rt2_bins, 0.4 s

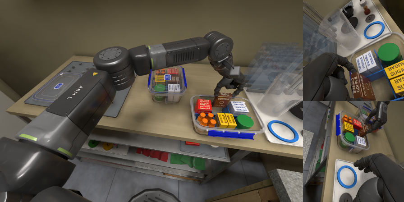R 460 -480 1021, 0 1 -100, 26 97 1, 96, tips 15 -12 123, 21 106 124, 4 106 125, -13 107 122, -28 104 102. L 554 -128 974, 0 1 -100, -39 92 1, 32, tips 11 -14 125, 21 -80 126, 6 -43 74, -10 -40 66, -21 -39 60. Base. Head 19 43. Camera 110 24 1338, 63 25 -73, 33 -94 -3

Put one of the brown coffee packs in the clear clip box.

0 128 128 128 128 128 128 0 128 128 128 128 128 128 128 128 128 128 128 128 128 128 128 128 128 100 128 128 128 209 128 128 128 128 128 128 128 128 128 128 128 128 128 128 128 128 128 128 128 128
